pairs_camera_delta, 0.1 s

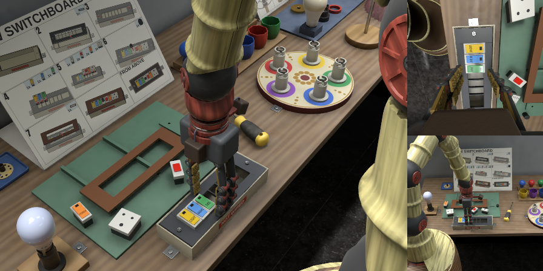R 11 110 890, 1 73 68, -78 -43 46, 57. Camera 1533, -1 -73 -68

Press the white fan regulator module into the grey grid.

position x=+0 y=+0 z=+0 rotation rx=+0.0 ry=+0.0 rz=-0.1
